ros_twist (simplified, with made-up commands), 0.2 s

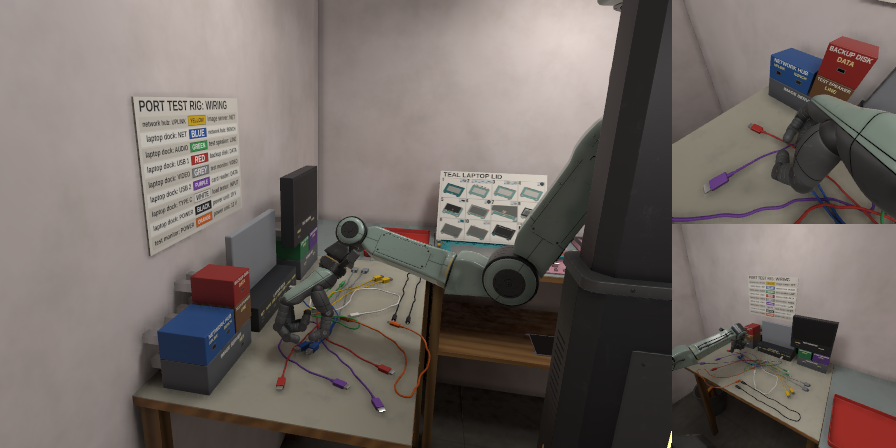R 50 571 47, -38 -17 -91, -30 95 -6, 6, tips 22 38 129, 24 74 131, 8 52 89, -13 48 80. Base. Camera -743 310 545, 94 23 -27, 24 -97 1

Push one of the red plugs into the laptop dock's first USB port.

twist: {linear: {x: -0.140, y: 0.104, z: -0.038}, angular: {x: -0.09, y: 0.00, z: -0.35}}
gripper: {position: 0.006}
thumb: {thumb_x: 0.000, thumb_y: 0.000, thumb_z: 0.000}
index: {index_x: 0.000, index_y: 0.000, index_z: 0.000}
middle: {middle_x: 0.000, middle_y: 0.000, middle_z: 0.000}
ring: {ring_x: 0.000, ring_y: 0.000, ring_z: 0.000}
cmd_vel: {linear: {x: 0.000, y: 0.000}, angular: {z: 0.00}}
